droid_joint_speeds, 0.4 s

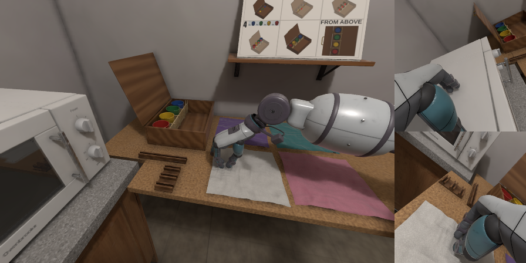R joints 113 66 -79 118 97 -57 -21, 650 -206 926, 5 -2 -100, 37 93 0, 5, tips 22 45 153, 30 71 156, 6 71 155. L joints 43 89 33 128 94 -96 38, 495 428 1213, 0 0 -100, -100 0 0, 119, tips 21 14 152, 30 -130 154, 6 -130 154. Torso joints 355. Base. Head -12 31. Camera 247 -18 1327, 84 -17 -52, -20 -98 0

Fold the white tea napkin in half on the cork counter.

[0.00, 0.01, 0.01, -0.02, 0.05, -0.03, -0.03, 0.46, 0.000, -0.036, -0.003, 0.000, 0.036, -0.002, 0.003, 0.032, -0.002, 0.00, 0.00, 0.00, 0.00, 0.00, 0.00, 0.00, 0.00, 0.000, 0.000, 0.000, 0.000, 0.000, 0.000, 0.000, 0.000, 0.000, 0.000, 0.000, 0.000, 0.000, 0.00, 0.00]
